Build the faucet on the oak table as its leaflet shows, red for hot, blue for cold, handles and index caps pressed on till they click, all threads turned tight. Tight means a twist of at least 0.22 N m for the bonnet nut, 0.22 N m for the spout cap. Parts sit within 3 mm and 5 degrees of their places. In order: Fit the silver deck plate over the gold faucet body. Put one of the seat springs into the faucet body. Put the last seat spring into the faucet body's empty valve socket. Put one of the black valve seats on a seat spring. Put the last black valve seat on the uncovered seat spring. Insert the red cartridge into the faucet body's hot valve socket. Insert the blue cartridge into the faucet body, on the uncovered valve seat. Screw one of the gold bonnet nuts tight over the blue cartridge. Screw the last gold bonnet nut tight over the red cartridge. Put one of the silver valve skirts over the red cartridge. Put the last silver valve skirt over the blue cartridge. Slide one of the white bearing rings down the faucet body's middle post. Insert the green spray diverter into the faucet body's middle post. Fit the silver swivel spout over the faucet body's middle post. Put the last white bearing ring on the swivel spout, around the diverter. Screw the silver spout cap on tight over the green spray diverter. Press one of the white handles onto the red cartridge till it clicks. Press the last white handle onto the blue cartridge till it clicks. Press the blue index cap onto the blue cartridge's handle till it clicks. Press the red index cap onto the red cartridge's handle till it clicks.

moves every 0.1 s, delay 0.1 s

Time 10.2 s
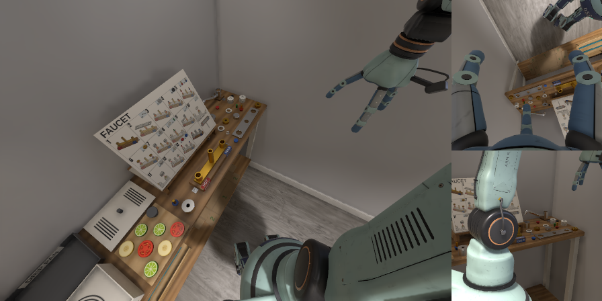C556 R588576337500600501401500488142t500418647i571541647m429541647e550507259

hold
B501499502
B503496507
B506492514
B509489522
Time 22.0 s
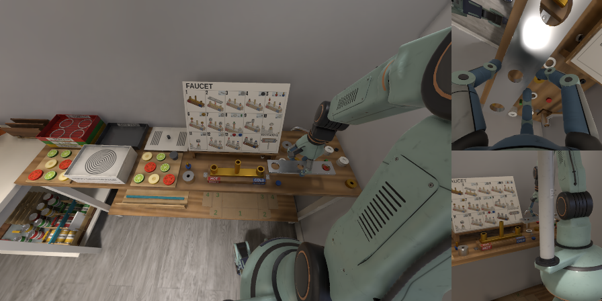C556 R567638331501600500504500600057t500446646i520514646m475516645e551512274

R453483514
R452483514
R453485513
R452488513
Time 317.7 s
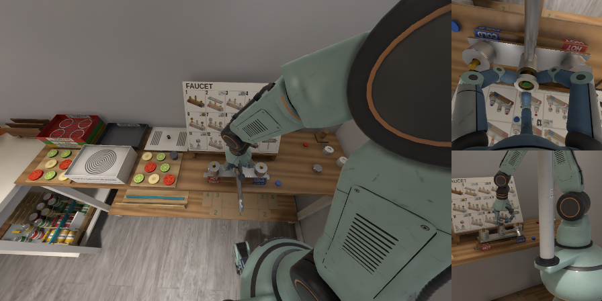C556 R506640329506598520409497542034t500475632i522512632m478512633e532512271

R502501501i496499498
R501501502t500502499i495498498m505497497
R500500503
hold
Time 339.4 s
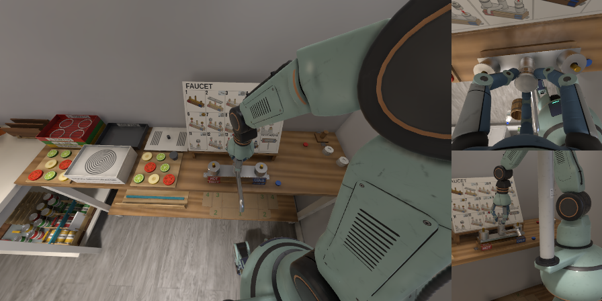C556 R506636329498600506575505434031t500477646i520511645m478512645e534512271

R499501499500508500500
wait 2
Rt500515493i481492491m519489491
Rt500505498i493497498m507496498
Rt500499500i501500500m499500500
Rt500497500i502502500m497501500
Rt500496500i503502500m496502500
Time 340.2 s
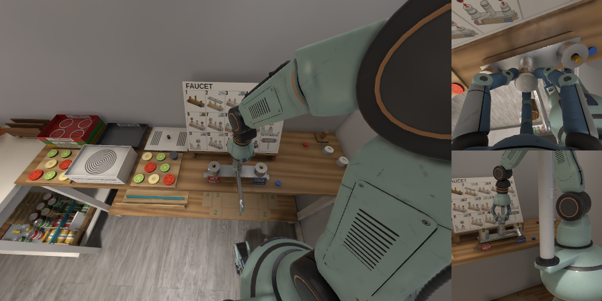C556 R506636329499600506566505425034t500476646i521511646m477513646e534512271

hold
Rm500501500
Rm501499500
R500500500500497500500t500499500i501501500m501499500
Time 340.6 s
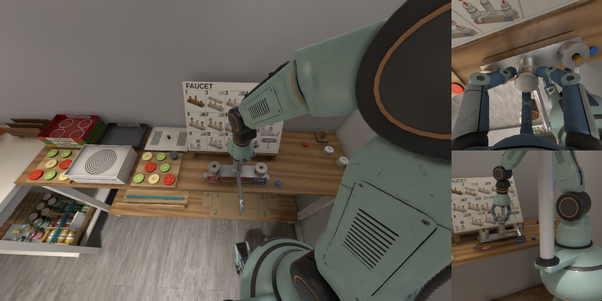C556 R506637329499600506566505425041t500472646i524513646m474515646e534512271

R500500500500486499500t500498500i502502500m500500501
R500500500500473498500t500498500m499501501
R500500500499459498500t500498500i502502500
R500500500499451498500m499501500
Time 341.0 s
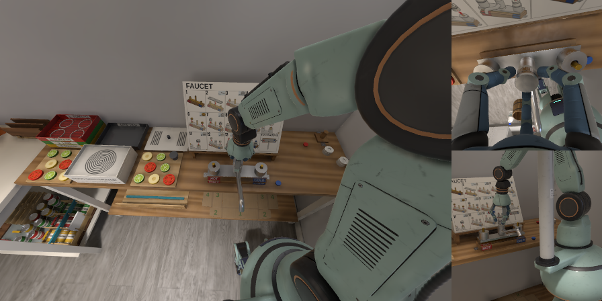C556 R506637329499600506581504441043t500470646i525514646m474514646e534512271

R500500500500448498500
R500500500500448498500
R500500500500447498500
R500500501500447498500
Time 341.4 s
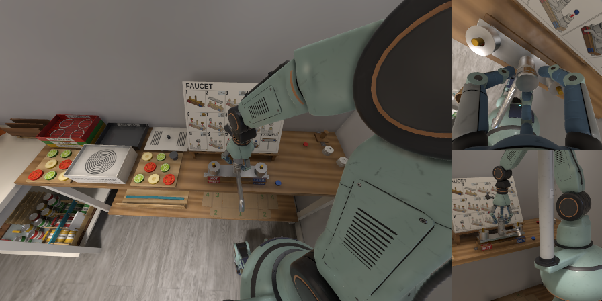C556 R506637329499600505599500514046t500469646i527516646m473515646e534512272

R500500501500447498500
R500500500500448498500
R500500500499447498500
R500500500499446498500
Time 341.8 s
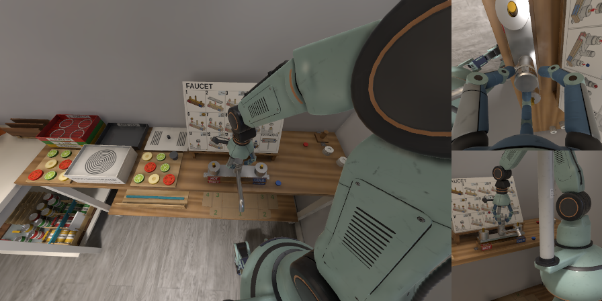C556 R506637329499600504559497581046t500469646i527516646m473515646e534512272

R500500500500446498500
R501500500500447499500
R500500500499446499500
R500500500499446499500
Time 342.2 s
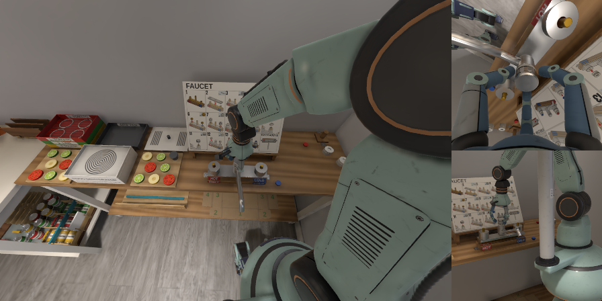C556 R506637329499600503483497598046t500469646i527516646m473515646e534512272

R500500500500448499500
R500500500500448499500
R500500500499447499500
R500500500499447499500
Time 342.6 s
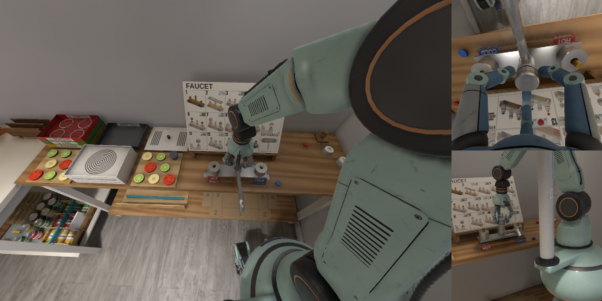C556 R506637329499600502417498556046t500469646i527516646m473515646e534512273

R500500500500447499500
R500499500500446500500
R500499500499447500500
R500500500499446499500
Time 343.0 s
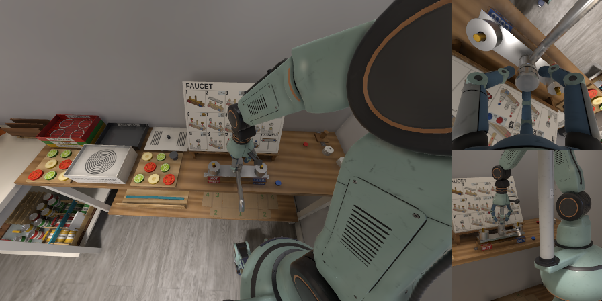C556 R506637329499600501402500479046t500469646i527516646m473515646e534513273

R500500500500446500500
R500500500500447500500
R500500500500446500500
R500500500499448500500
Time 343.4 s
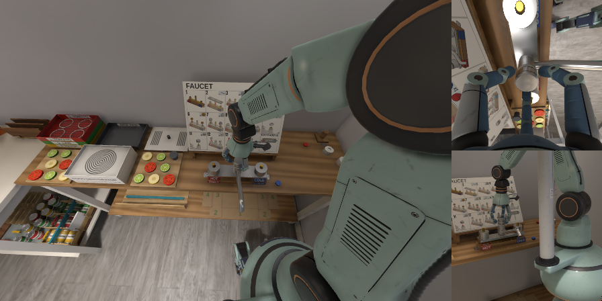C556 R506636329500600500448500415046t500469646i527516646m473515646e534513273

R500500500499455500500
R500500500500465500500
R500500500500480501500
hold
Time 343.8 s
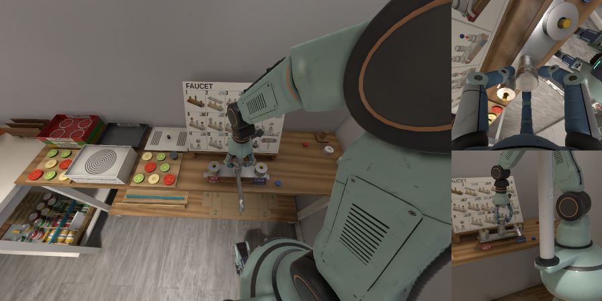C556 R506636329500600500512500401046t500469646i527516646m473515646e533513274

R500500500500499500500
hold
Rt500504500i497498500m504498500
hold
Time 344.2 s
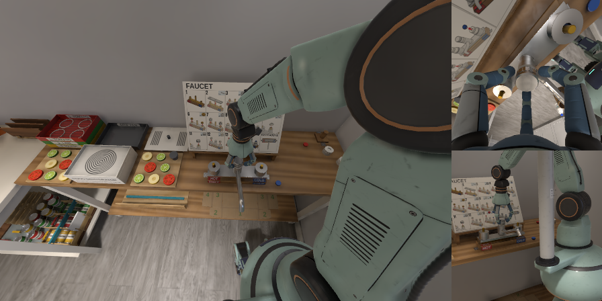C556 R506636329500600500518500402046t500469646i527516646m473515646e533513274

Rt500504500i497498500
Rt500504500i497498500m504498500
Rt500504500i497498500m504498500
Rt500499500i497498500m501499500
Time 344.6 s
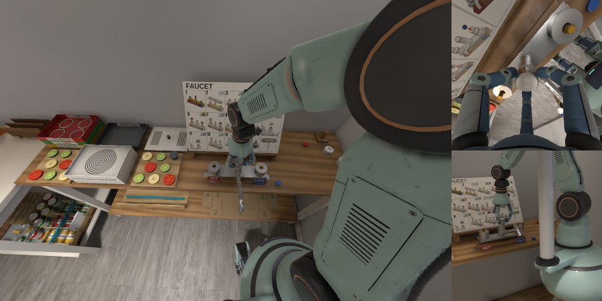C556 R506636329500600500518500402038t500473646i523514646m477513646e533513274

Ri499499500m499500500
Rt500509497i491495497m510494496
Rt500517494i482490491m520489490
Rt500517494i482490491m520489490
R500500500500502500500i482490491
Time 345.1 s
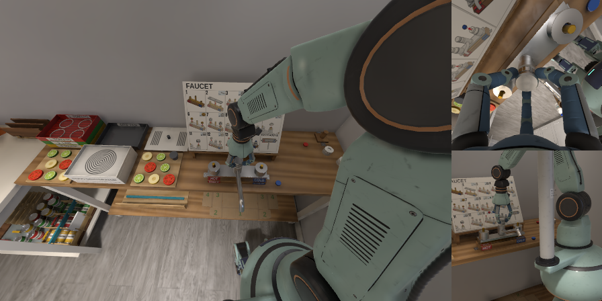C556 R506636329500600500518500402033t500475646i521512646m479512646e533513274

R501500500500514500500
R501500500500528500500
R500500500500541499500
R500500500499550499500
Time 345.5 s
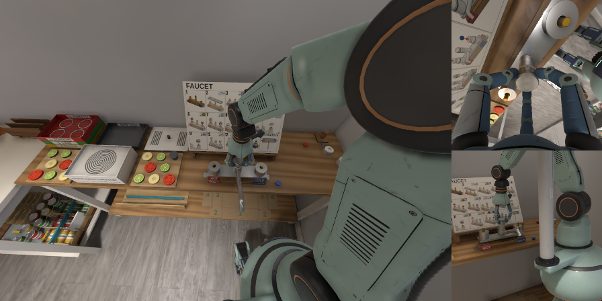C556 R506637329499600500497500400032t500476646i521512646m479512646e534513274

R500500500500554499500t500516493i481489489m520488489
R500500500500554499500t500518492i478488488m522486488
R500500500500553500500t500520491i476486486m524485486
R500500500500555500500t500521490i474486485m525484485
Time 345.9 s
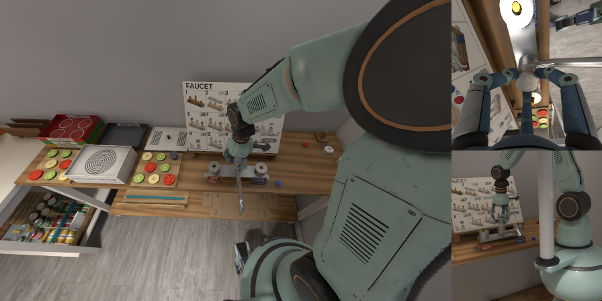C556 R506637329500600500428500431032t500476646i521512646m479512646e533513274

R500500500500554499500m525485485
R500500500500554499500
R500500500500554500500
R500500500500553500500
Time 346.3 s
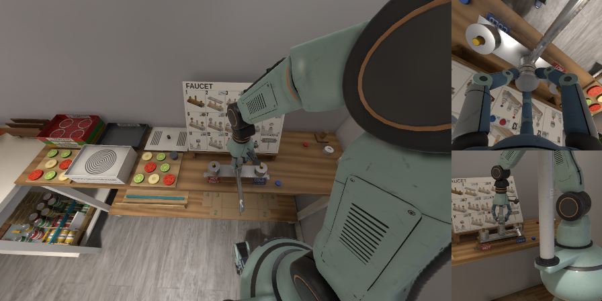C556 R506637329500600500400500506032t500476646i521512646m480512646e533513274

R500500500500554499500
R500500500500554499500
R500500501500553500500
R500500501500554500500
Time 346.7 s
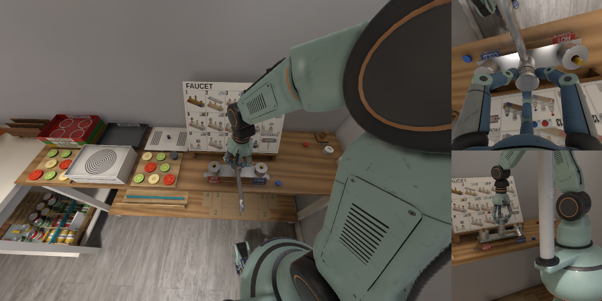C556 R506637329500600500435500576032t500476646i521512646m480512646e533513274

R500500501500554499500
R500500501500554499500
R500500501500554500500
R500500501500554500500
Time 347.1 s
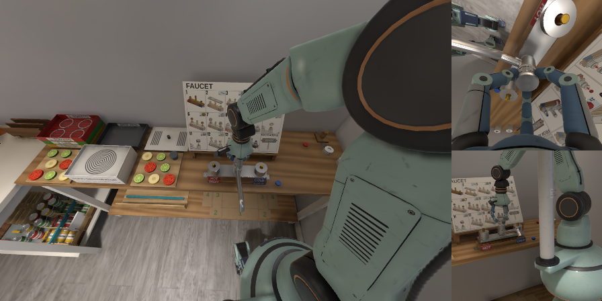C556 R506637329500600500511500599032t500476646i521512646m480512646e533513274

R500500501500554499500
R500500501500553499500
R501500501500553499500
R501500501500554499500
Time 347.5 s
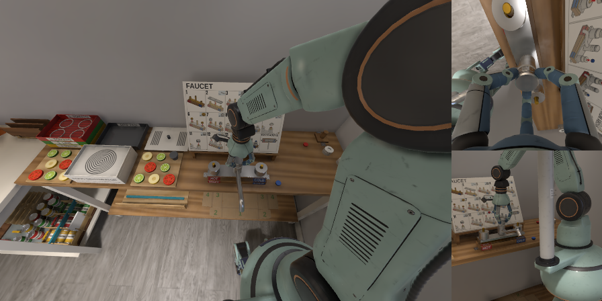C556 R506637329500600499580500560032t500476646i521512646m480512646e533513274

R501500501500554499500
R501500500500553499500
R501500500500554499500
R501500500500553499500
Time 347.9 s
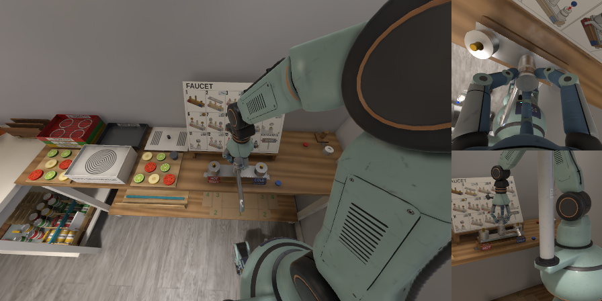C556 R506637329500600499599500484032t500476646i520512646m479512646e533513274

R501500500500546500500
R501500500500536500500
R501500500500520499500i475487485m526487485
hold
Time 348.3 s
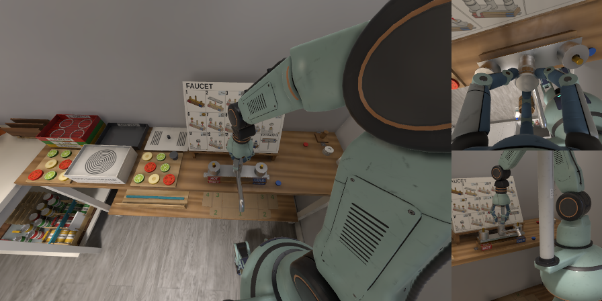C556 R506637329499600500566500425032t500476646i520512646m479512646e533513274

R501500500500501500500
hold
Rt500516493i480490490m520490490
Rt500506498i493496497m507496497
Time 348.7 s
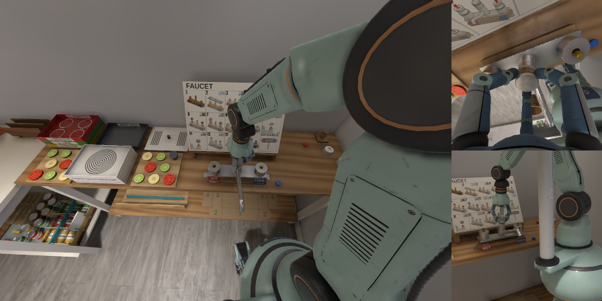C556 R506637329500600500562500421033t500475646i521512646m479512646e533513274

Rt500499500i501500500m499500500
Rt500497500i503502500m498501500
Rt500496500i504502500m497502500
Ri503502500
Rt500498500
Ri502501500m498501500
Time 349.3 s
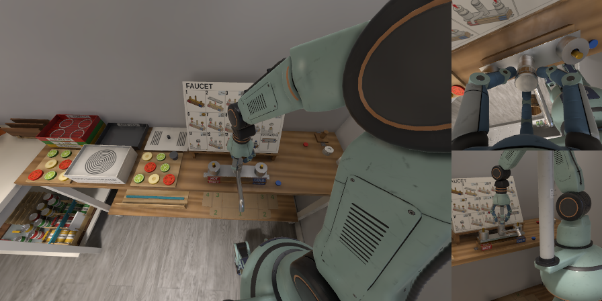C556 R506637329500600500562500421041t500471646i524514646m476514646e533513274

R500500500500498500500t500499500m498501500
R500500500500486500500t500499500
R500500500500472500500
R500500500500459500500
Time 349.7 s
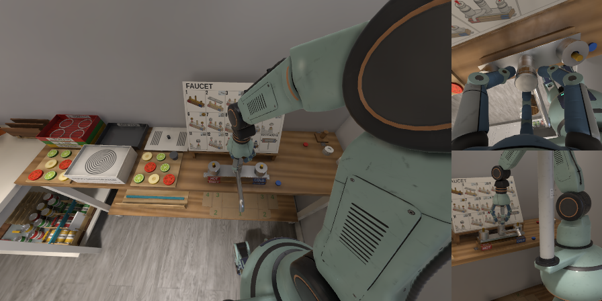C556 R506637329500600500569500427044t500470646i526515646m474515646e533513274

R500500500500450501500
R500500500499447501500
R500500500500446501500
R500500500500446501500
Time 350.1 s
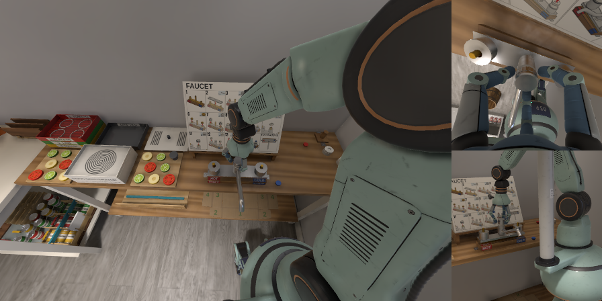C556 R506637329500600499599500489045t500470646i526515646m473515646e533513274

R500500500500447500500
R500500500500446500500
R500500500500447501500
R500500500500446501500
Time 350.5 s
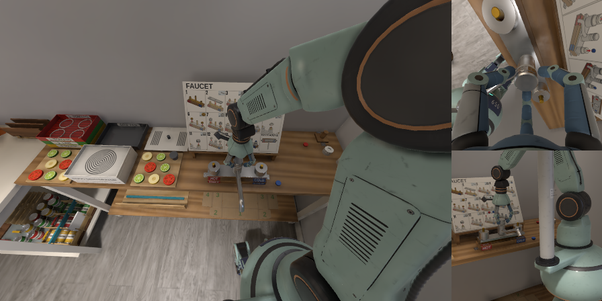C556 R506637329500600500577500564045t500469646i526515646m473515646e533513274

R500500500500446501500
R500500500500446500500
R500500500500446500500
R500500500499446501500
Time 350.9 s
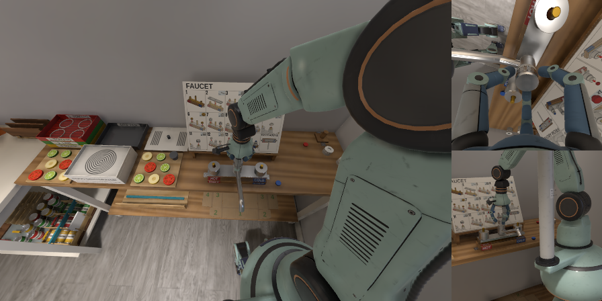C556 R506637329500600500506500600045t500469646i526515646m473515646e533513274

R500500500499447501500
R500500500500447501500
R500500500500446500500
R500500500500446500500
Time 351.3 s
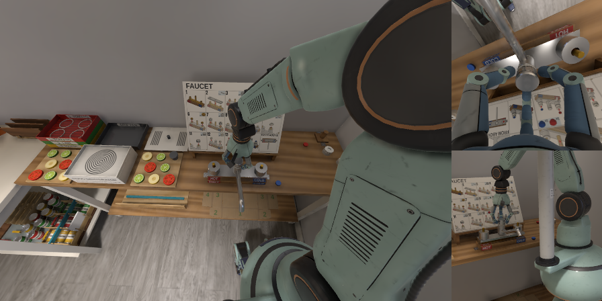C556 R506637329499600499432500573045t500469646i526515646m473515646e533513274

R500500500500447501500
R500500500500447501500
R500500500500447501500
R500500500500446500500
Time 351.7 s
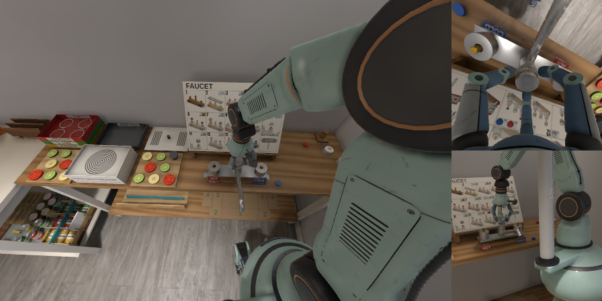C556 R506637329500600499400500500045t500469646i526515646m473515646e533513274

R500500500500446500500
R500500500500446501500
R500500500500447501500
R500500500500446501500
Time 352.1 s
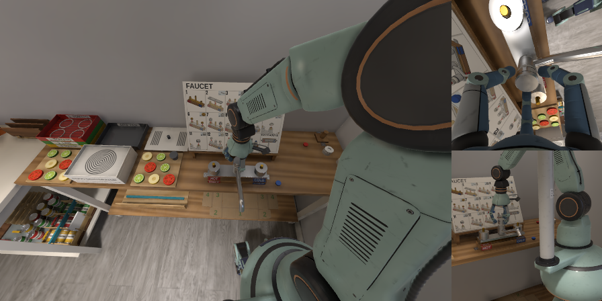C556 R506637329500600499431499428045t500469646i526515646m473515646e533513274

R500500500500447501500
R500500500500455500500
R500500500500465500500
R500500500500480500500
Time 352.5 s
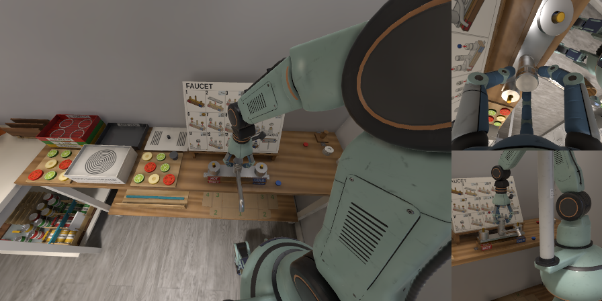C556 R506637329500600499500499400045t500469646i526515646m473515646e533513274

R500500500500493500500
hold
hold
Rt500505500i497498500m504498500
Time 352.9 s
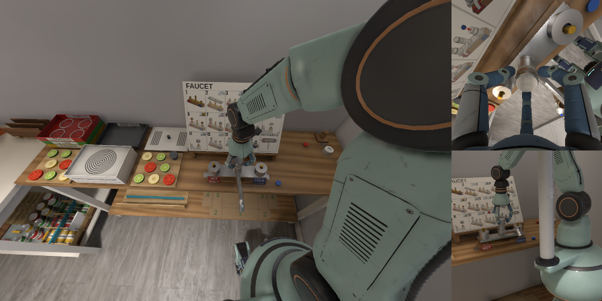C556 R506637329500600499518499402045t500469646i526515646m473515646e533513274

hold
Rt500505500i497498500m504498500
Rt500505500i497498500m504498500
Rt500505500i497498500m499500500
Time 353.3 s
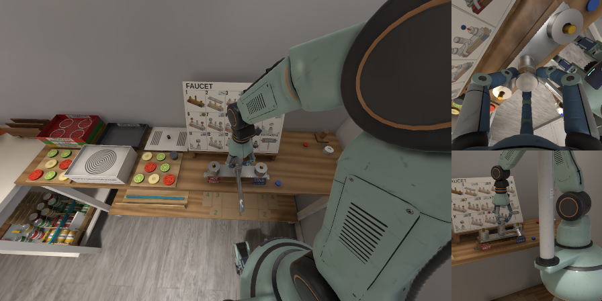C556 R506637329500600499518499402036t500475647i523513646m477514647e533513274

Rt500499500i497498501m499500500
Rt500505498i495497498m507496497
Rt500513494i486492493m518490492
R500500500500502500500t500517493i482490490m521488490
R500500500500514500500
R500500500500528500500m518488491
